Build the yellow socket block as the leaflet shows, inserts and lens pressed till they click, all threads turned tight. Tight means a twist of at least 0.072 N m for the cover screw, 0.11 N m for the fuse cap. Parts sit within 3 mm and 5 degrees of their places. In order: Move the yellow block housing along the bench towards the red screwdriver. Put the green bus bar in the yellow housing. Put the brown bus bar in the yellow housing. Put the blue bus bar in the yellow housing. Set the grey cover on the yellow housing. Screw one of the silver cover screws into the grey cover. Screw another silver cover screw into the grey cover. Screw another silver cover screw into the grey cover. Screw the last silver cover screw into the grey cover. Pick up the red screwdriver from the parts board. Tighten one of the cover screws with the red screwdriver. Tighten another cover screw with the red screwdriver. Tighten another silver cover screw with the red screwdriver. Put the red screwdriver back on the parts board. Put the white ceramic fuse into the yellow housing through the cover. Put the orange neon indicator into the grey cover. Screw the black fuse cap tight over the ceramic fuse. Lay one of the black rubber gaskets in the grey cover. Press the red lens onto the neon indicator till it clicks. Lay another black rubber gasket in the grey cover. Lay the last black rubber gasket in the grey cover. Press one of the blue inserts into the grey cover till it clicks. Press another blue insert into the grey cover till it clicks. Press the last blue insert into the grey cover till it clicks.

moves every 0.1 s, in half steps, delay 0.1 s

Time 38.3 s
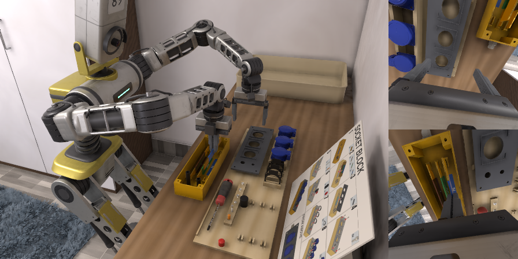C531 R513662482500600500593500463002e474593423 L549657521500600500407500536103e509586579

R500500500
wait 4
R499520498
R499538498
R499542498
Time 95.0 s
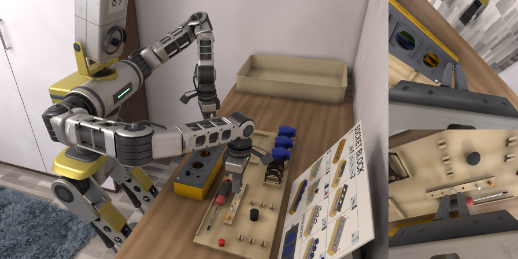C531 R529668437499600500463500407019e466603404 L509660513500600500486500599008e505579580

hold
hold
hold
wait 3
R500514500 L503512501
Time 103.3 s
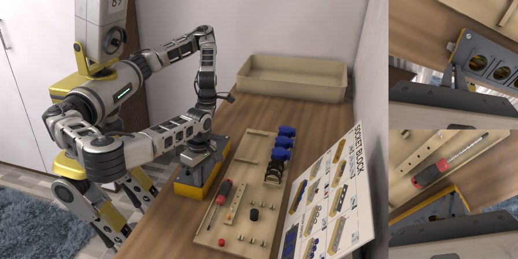C531 R501664442500600500428500431008e452602390 L510665513500600500471500404008e509592583

R500502500500604500500 L500500500500592500500
R499502498500604500500 L500500500500590500500e501506502
R499502498500598500500 L500500500500584500500
R499502498500562500500 L500500500500554500500
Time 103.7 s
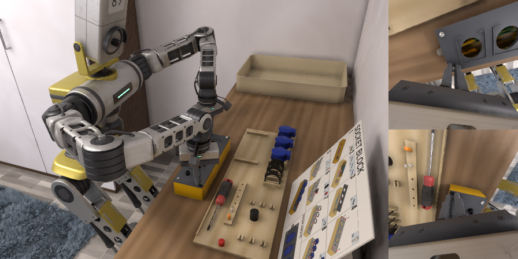C531 R501664442500600500400500502008e452601390 L510665513500600500417500445008e510593584

R499502498500522500510 L500500500500518500510
R499502498500502500508 L500500500500502500508
hold
hold
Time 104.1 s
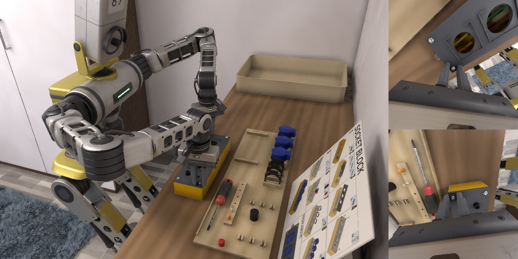C531 R501665442500600500404500529017e452601390 L510665513500600500406500466018e510594584

R500498500500492500500 L500500500500492500500
R500496500500456500500 L500496500500454500500e497488499
R500492500500416500500 L500492500500412500500
R500494500500396500500 L500494500500394500500
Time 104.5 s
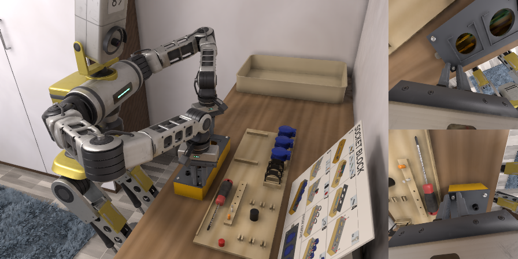C531 R501664442500600500401500515016e451601390 L510664513500600500412500452016e509593584

R501498502500394500500 L500498500500390500500e499492498
R500502500500394500500 L500500500500390500500
R500502500500392500500e501500502 L500500500500390500500e498490501
R500500500500392500500 L500502500498390501500
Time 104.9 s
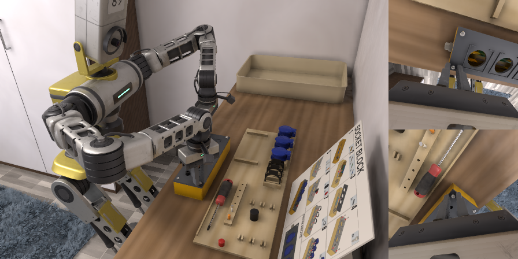C531 R501664442500600500420500440016e451602390 L510664513500600500474500403016e509591583

R500498500499394498500 L500500500498390501500e497490499
R500500500500394500500 L500500500500390500500
R500500500500392500500 L500500500500390500500
R500500500500392500500 L500502500500390500500e498490497
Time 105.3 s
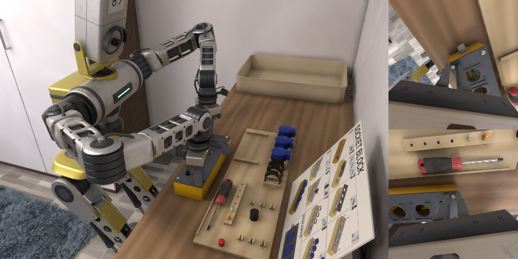C531 R501664442500600500488500401016e452603390 L510664513500600500554500416016e509589583

R500500500500394500500 L500500500500390500500
R500500500500394500500 L500498500500390500500
R500500500500394500500e500500500 L500500500500390500500e497486495
R500500500500394500500 L500502500500390500500
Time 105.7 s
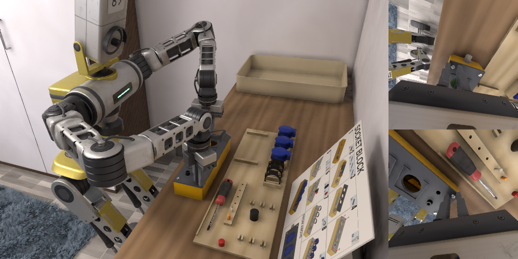C531 R501664442500600500564500423016e452604389 L510664513500600500599500484016e508588583

R500500500500392500500 L500500500500390500500
R500500500500392500500 L500500500500390500500e497486495
R500500500500394500500 L500500500500390500500
R500502500500394500500 L500500500500390500500
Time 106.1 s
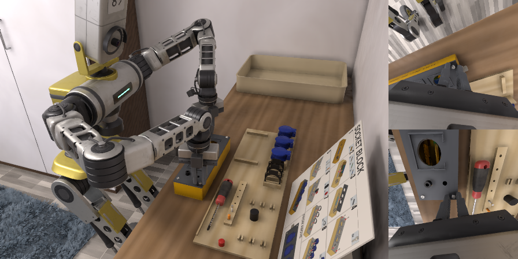C531 R501664442500600500600500493016e452605389 L510664513500600500578500562016e508585582

R500502500500392500500e500500500 L500500500500390500500e496486493
R500500500500392500500 L500500500500390500500
R500498500500394500500 L500498500500390500500
R500500500500394500500 L500500500500390500500e501504502
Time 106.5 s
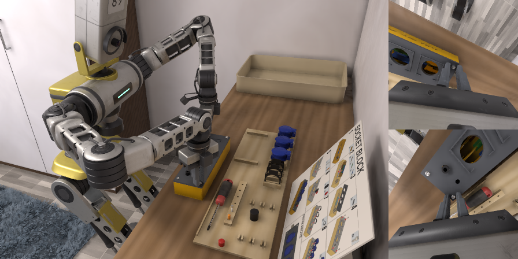C531 R501664442500600500574500567016e452605389 L510664513500600500507500600016e507582580

R500500500500394500500 L500502500500390500500
R500502500500394500500 L500504500500390500500
R500506500500400500500e500498500 L500504500500398500500
R500504500500438500500 L500502500500436500500
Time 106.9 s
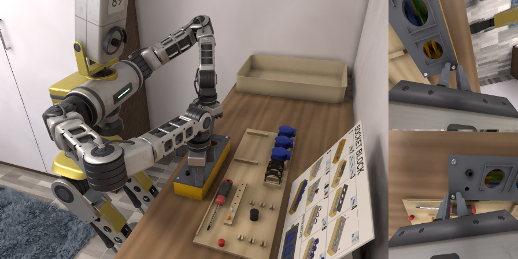C531 R501664442500600500503500600016e452607389 L510664513500600500431500572016e507582580

R500500500500478500500 L500500500500476500500
hold
hold
hold
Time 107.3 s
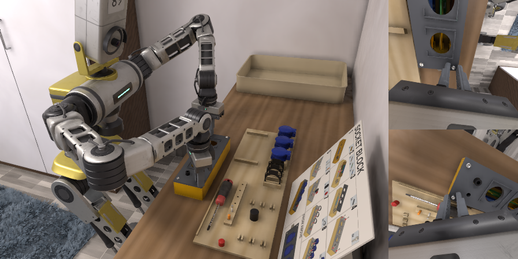C531 R501664442500600500475500597016e451606389 L510664513500600500413500549016e507581580

R501500502500500500484 L498500501500500500484
hold
L500502500
hold
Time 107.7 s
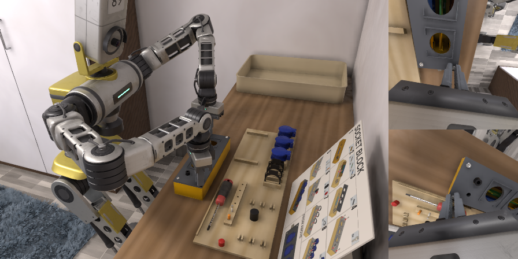C531 R501664442500600500475500597007e452606389 L509664514500600500413500549007e507581580

R500500500500508500500 L500502500500508500500
R500500500500546500500 L500502500500548500500
R500500500500584500500 L500502500500588500500
R500502500500602500500 L500502500500606500500e504512502
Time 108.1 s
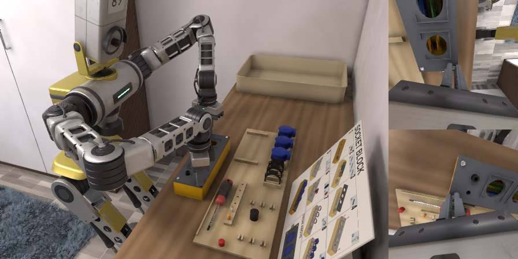C531 R501664442500600500499500600007e452606389 L509664514500600500427500568007e507581580

R500502500500606500500 L500502500500610500500
R500502500500608500500 L500502500500612500500
R500502500500608500500 L502502499500610500500
R500502500500606500500 L502502499500610500500e503510501
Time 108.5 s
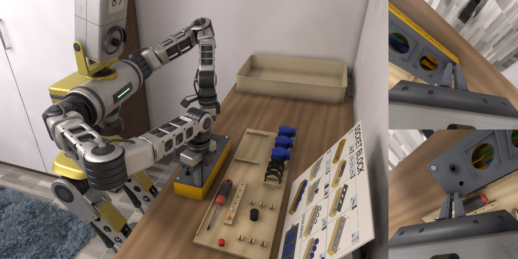C531 R501664442500600500571500570007e452606389 L509664514500600500502500600007e508584581

R500502500500606500500 L502502499500610500500
R500502500500606500500e501492502 L501502497500610500500
R500502500500608500500 L501502497500610500500
R500502500500608500500 L501502497498610501500e502510503
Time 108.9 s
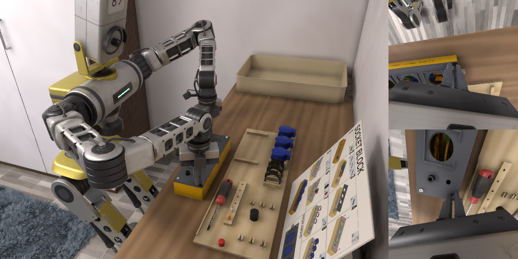C531 R501664442500600500600500498007e452605389 L509664514500600501575499566007e508587582

R500502500500606500500 L501502497498610501500
R500502500500606500500 L501502497498610501500
R500502500500608500500 L499502498500610500500e502508503
R500502500500608500500e501492502 L499502498500610500500
